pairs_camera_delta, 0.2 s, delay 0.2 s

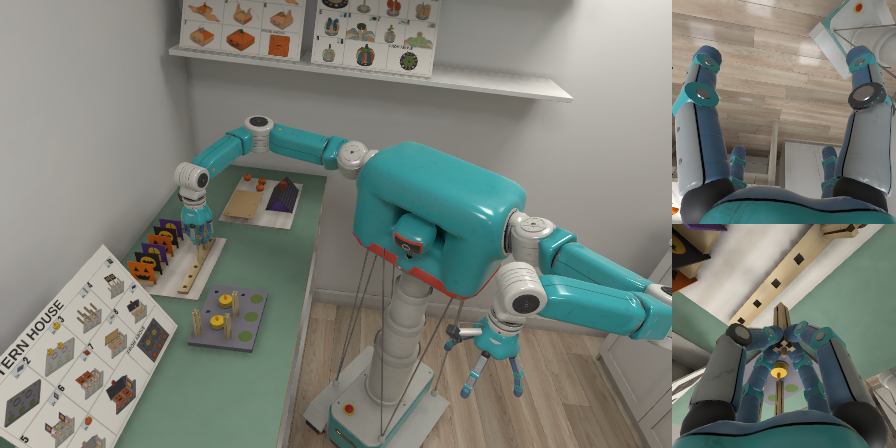R -409 47 1251, -10 81 57, 99 12 0, 7, tips 0 -10 121, 10 0 123, 0 10 122, -11 0 122. L 285 281 816, -10 81 58, -76 -43 48, 126, tips 0 73 123, 73 0 123, 0 -73 123, -73 0 123. Base. Camera 934, 10 -81 -58

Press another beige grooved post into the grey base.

R: position x=+33 y=+52 z=-78 grip=-7 thumb thumb_x=+0 thumb_y=+25 thumb_z=-20 index index_x=-38 index_y=+0 index_z=-37 middle middle_x=+0 middle_y=-36 middle_z=-36 ring ring_x=+35 ring_y=+0 ring_z=-33 | L: position x=+0 y=-1 z=+0 rotation rx=+0.0 ry=+0.0 rz=+0.0 | base forward=+0 left=+0 turn_left=+0.0
